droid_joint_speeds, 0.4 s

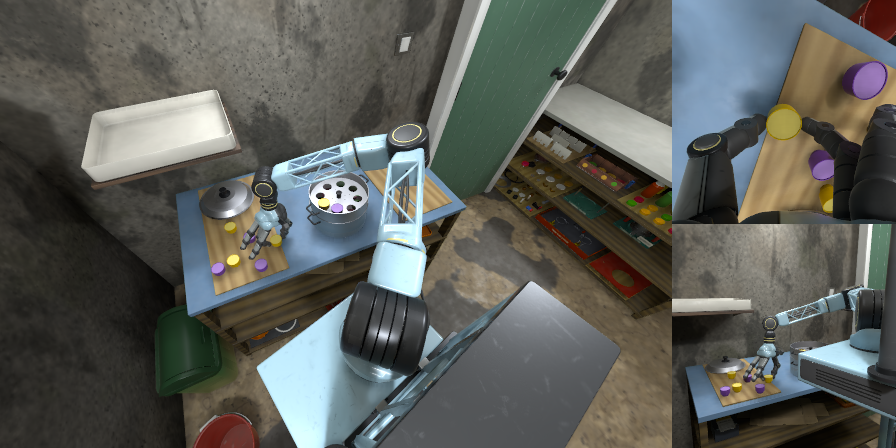R joints 56 85 74 114 -84 70 -39, 621 -12 43, -8 12 -99, -5 99 13, 43, tips 0 -35 176, 30 119 162, 0 32 178, -30 122 159. Torso joints 551. Camera -1 158 925, 48 -37 -80, -61 -79 0

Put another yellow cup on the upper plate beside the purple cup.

[0.01, -0.04, 0.03, 0.01, 0.04, 0.01, 0.00, 0.82, 0.000, 0.003, -0.001, 0.000, -0.007, 0.007, 0.000, -0.006, -0.001, 0.000, -0.013, 0.012, 0.000]
